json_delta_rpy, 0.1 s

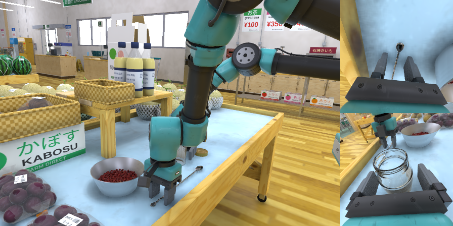R 667 -42 44, -8 98 -19, 100 8 1, 94. L 615 188 12, 0 0 -100, 98 -19 0, 42. Camera 367 709 403, 40 -88 -25, -91 -42 4

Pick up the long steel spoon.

{"left": {"position": {"x": 0.0, "y": 0.0, "z": 1.5}, "grip": 0.45}}
